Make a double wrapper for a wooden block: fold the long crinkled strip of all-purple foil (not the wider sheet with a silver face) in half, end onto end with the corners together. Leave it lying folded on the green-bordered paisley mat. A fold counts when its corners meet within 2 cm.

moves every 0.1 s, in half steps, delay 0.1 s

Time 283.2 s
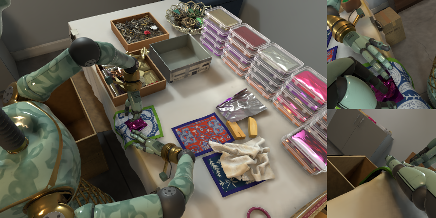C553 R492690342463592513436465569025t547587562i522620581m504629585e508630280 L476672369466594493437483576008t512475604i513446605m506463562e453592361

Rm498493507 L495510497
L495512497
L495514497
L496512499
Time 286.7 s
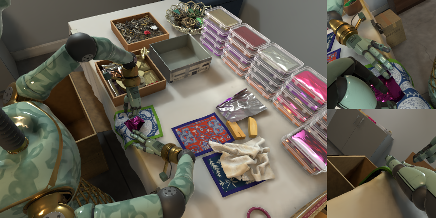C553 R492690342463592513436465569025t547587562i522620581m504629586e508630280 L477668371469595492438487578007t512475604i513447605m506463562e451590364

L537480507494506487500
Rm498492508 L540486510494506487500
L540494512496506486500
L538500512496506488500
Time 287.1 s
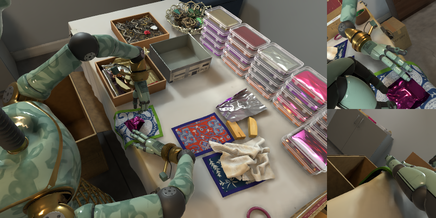C553 R492690342463592513436465569025t547587562i522620581m504629586e508630280 L487664374478597489441496581007t512475604i513447605m506463562e452593368

L534502511497504490500
L524502509499502492500
L511500504499502494500
hold
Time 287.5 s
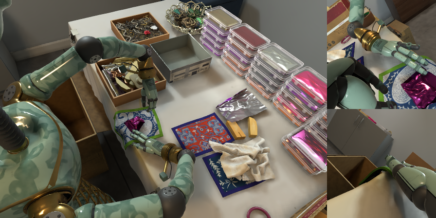C553 R492690342463592513436465569025t547587562i522620581m504629586e508630280 L493665376483598488444500583007t512475604i513447605m506463562e453598371

hold
L493504493500498502500
L486508486499498504500
L479510481497496505500
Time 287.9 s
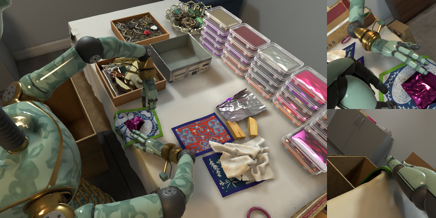C553 R492690342463592513436465569025t547587562i522620581m504629586e508630280 L492665375482597487443500582007t512475604i513447605m506463562e453597371

L474514478495496505500e504498489
L476516477495496505500e507504491
Rm498493508 L481518483497498505500
L488518490
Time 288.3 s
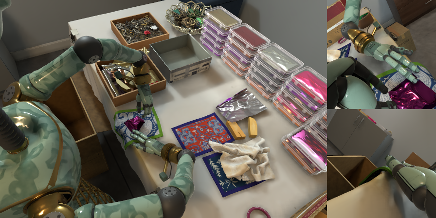C553 R492690342463592513436465569025t547587562i522620581m504629586e508630280 L487669370479596483441501580007t512475604i513447605m506463562e453596369

L495518495
L498518498
L500516500
L502514500
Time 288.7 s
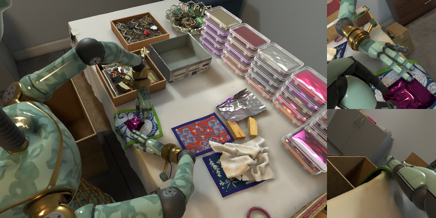C553 R492690341463592513436465569025t547587562i522620581m504629586e508630280 L487673370478596483441501581007t512475604i513447605m506463562e454598369

Rm498493507 L502514500
L500514500
Rm498493506 L500512500
L500510498
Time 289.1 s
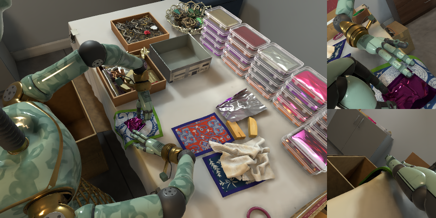C553 R492690342463592513436465568025t547587562i522620581m504629586e508630280 L488676370478596483441501581007t512475604i513447605m506463562e455600370

L500510498
L500510498
L500510498
L500508498
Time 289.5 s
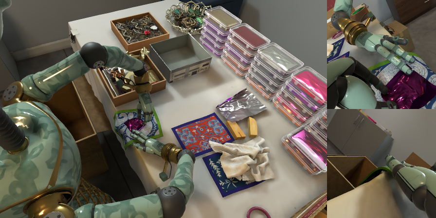C553 R492690342463592513436465569025t547587562i522620581m504629585e508630280 L488678369478596483441501581007t513475604i513447605m506463562e455602370

L500506498
L500506498
hold
Rm499494507
Li499499500
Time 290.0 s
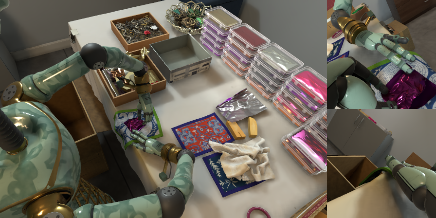C553 R492690342463592513436465569025t547587562i522620581m503629585e508630280 L488678369478596483441500581007t513475604i513447605m506463562e455602370

hold
Rm499493507
R498502500m500493507 Li500498501
R498498500
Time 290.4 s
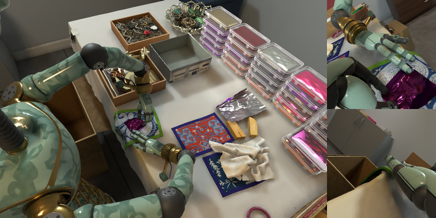C553 R492690341463592513436465569025t547587562i522620581m503629586e508630280 L488678369478596484441500581008t513476604i513447605m506463562e455602370

R498494498 Li499498501
R498492498 Lt498499500
R498486498m500496504 Li499497500
R498480498502502498500
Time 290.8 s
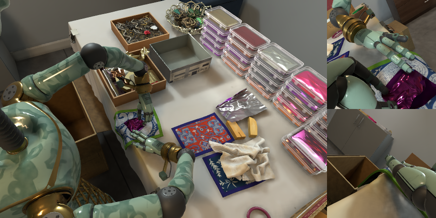C553 R492688341464592512436466569023t547587562i522620581m503624591e509628280 L488678369478596483441501581007t513475605i513447605m506463562e455602370

R498474498m500502498
R500472498503502495500m501505495
R500476498503502495500m501505495
R498482498
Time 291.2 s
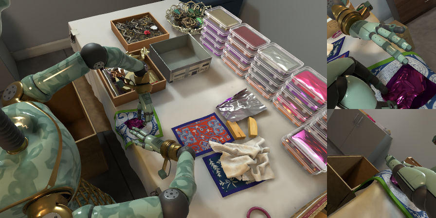C553 R492683341466593515437466569024t547587562i522620581m504628587e509623277 L488678369478596483441500580008t513475604i513446605m506463562e455602370

R498490498502500500500 Lt497499500
hold
hold
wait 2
R495500505
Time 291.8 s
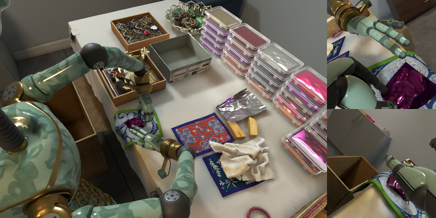C553 R492681341467593516436466569025t547587562i522620581m504629586e510622276 L488678370478596483441500580008t513475605i513446605m506463562e455602370

R492502513498500500500
R491504524
R488506528498498502500 Lt496499500i499498501
R488508526499498504500
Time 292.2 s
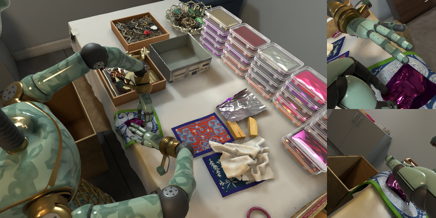C553 R491682345466593514436466569025t547587562i522620581m504629586e508624281 L488678369478596484441500580008t513475605i513446605m506463562e455602370

R489508522498498502500
R494512513498500502500
R497516505498500502500 Li500498500
R496516501
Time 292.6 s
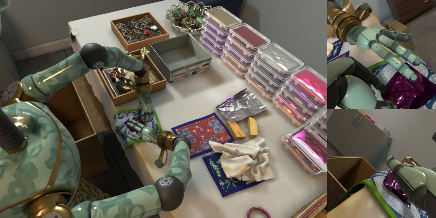C553 R489684349464592513437466569025t547587562i522620581m504629586e507627285 L488678370478596483441501580007t513474605i513446606m506463562e455602370

R496514499 Lt497500499
R496512499 Lt496500499
R496514499
R495514497
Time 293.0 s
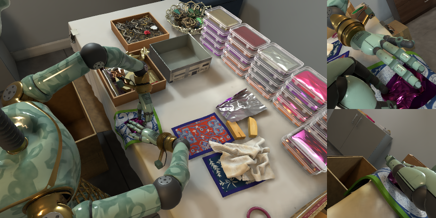C553 R488687350463592512437466569025t547587562i522620581m504629586e506629286 L488678370478596483441500580007t513475604i513446605m506463562e455602370

R495512497
R496510499
R496508499
R496506499
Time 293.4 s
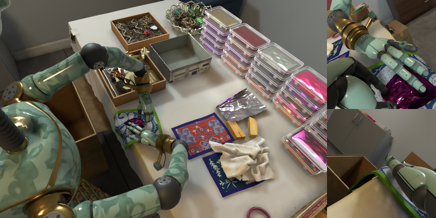C553 R488690350463592512437466569025t547587562i522620581m504629586e506630286 L488678369478596483441501580007t512475604i513446605m506463562e455602370

R493506497 Lt497501500
R491504497
R490502498
R490500498m500498502 Li499498501
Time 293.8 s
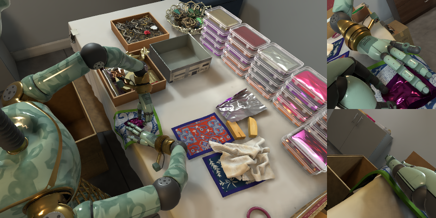C553 R486691349463592513437465569026t547587562i522620581m503631584e506630286 L488678369478596483441501580007t512475604i513446605m506463562e455602370

R490502498m500497503
R491502497
hold
R496502499m502496504
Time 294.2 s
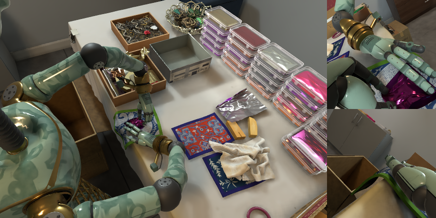C553 R485691349463592513437465569026t547587562i522620581m502630584e507630285 L488678369478596483441501580007t512475604i513447606m506463562e455602370

hold
Rm502496505 Lt498500501
Rm502496505 Li499497500
Rm502496505
R496500499m502495505
R498496498m502495506 Lt498501500
R498494498
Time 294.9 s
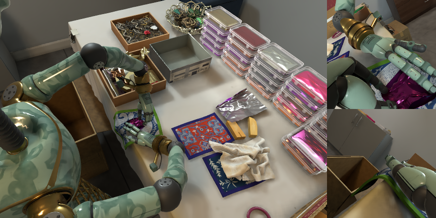C553 R485690349463592513437465569025t547587562i522620581m503629586e507630285 L488678369478596483441500580007t513474605i513446606m506463562e455602370

R498492498m502496504
R501486496m502497503 Li500499500
R503480495500500498500m501499501
R505476493502500498500m499502498
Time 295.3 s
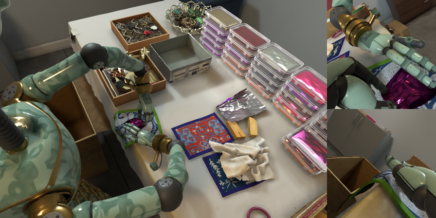C553 R485687349464592512437466569023t547587562i522620581m505625589e507627284 L488678369478596483441500580007t513475605i513446605m506463562e455602370

R506474487504502497500m498503497 Lt498502500
R513474480503502495500m499503497 Li499500500
R520478471503502495500
R527482464505502495500m500501499 Lt498502500
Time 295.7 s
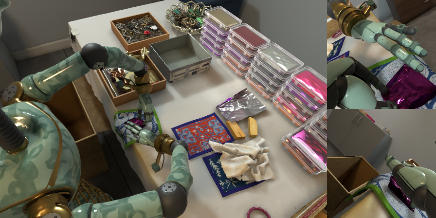C553 R488682345467593515437466569025t547587562i522620581m504629586e509622278 L488678369478596483441500580008t513475605i513446605m506463562e455602370

R530484459505502493500
R523488466503502495500
R513492478502502498500 Lt498501500
R505496491
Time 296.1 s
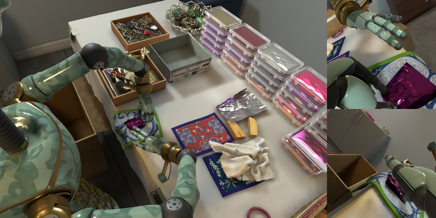C553 R494679338470594519437466569025t547587562i522620581m504629586e510620270 L489678369478596483441500580008t513476604i513447605m506463562e455602370

R500500498
hold
hold
R497506507498498502500 Li500499500
R496514515497498505500 Lt498500500
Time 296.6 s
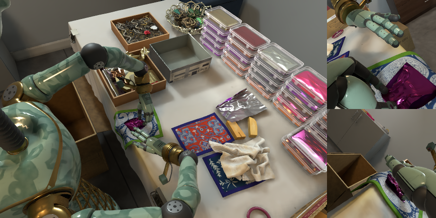C553 R494679338470594519437466569025t547587562i522620581m504629586e510620271 L489678369478596483441500580008t513476604i513446605m506463562e455602370

R493522521493496507500
R491526524493496507500 Lt499500500
R494524517495498505500 Lt500495499i500504499
R497520507497498505500 Lt500491498i501509498m500500497
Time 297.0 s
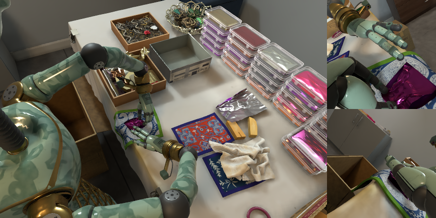C553 R493684342465593513436466569025t547587562i522620581m504629586e509625279 L489678369478596483441500580008t513475604i513446605m506463562e455602370

R496516501 Lt501488497i502511497
R498514498 Lt500491497
R497514496 Lt500496499i501503499m500500497
R497514496 Lt499500501i499499501
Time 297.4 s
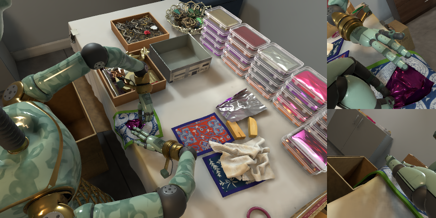C553 R493688342463592512436465569025t547587562i522620581m504629586e508628280 L489678370478596483441500581000t514467602i514455603m506463559e455602370

R497512496 Lt499502501i499497501m500500497
R499512496
R499508494 Li500498501m499500500
R497504492 Lt499503501i499498501m500500502
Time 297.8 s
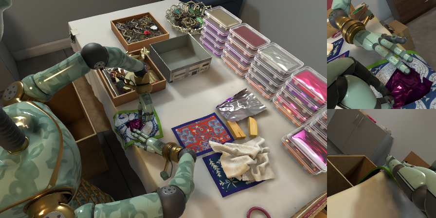C553 R493690342463592512436465569026t547587562i522620581m504630584e508630280 L489678369478596483441501580000t514468603i514453604m506463556e455602370

R497502492
R497500492m500498502 Li499497501m500500503
R497494492m500497503 Lt499503501
R497490494
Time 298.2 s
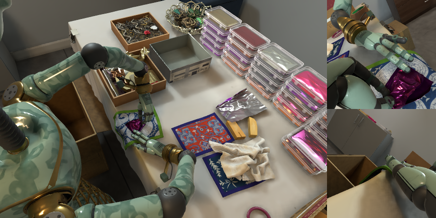C553 R493690341463592513437465569026t547587562i522620581m504630584e509629279 L489678369478596483441501580000t514468603i514453604m506463559e455602370

R497486496 Lm500500501
R501480494502500498500m500501500 Lt499503501m500500501
R506470483503502495500
R509462476507504493500 Lm500500501
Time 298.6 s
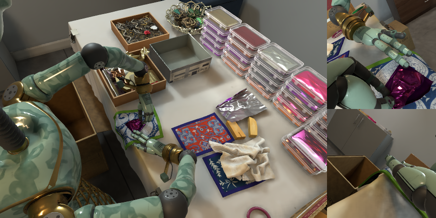C553 R493687339464592513436466569025t547587562i522620581m504629586e510625276 L489678369478596483441501580000t514468603i514453604m505463560e455602370

R509466478507504493500m500500499
R506476483503502493500m500501498
R501488492m500500499
R500496498502500500500
